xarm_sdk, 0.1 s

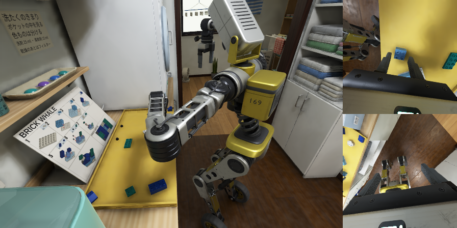R 311 -142 290, 0 0 -100, 0 -100 0, 110. L 251 332 57, 0 0 -100, 81 58 0, 45. Base. Camera -214 734 571, 59 -61 -53, -74 -67 -6
right.set_servo_cartesian([310.6, -141.7, 290.4, -180.0, 0.0, 0.0])
right.set_gripper_position(850)
left.set_servo_cartesian([250.6, 331.9, 57.3, -179.9, 0.1, 125.8])
left.set_gripper_position(351)
base.move(0.0, 0.0, 0.0)

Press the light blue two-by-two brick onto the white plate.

right.set_servo_cartesian([310.6, -141.9, 290.2, -180.0, 0.0, 0.0])
left.set_servo_cartesian([250.8, 331.7, 56.2, -179.9, 0.1, 125.9])
base.move(-0.1, 0.1, 0.0)
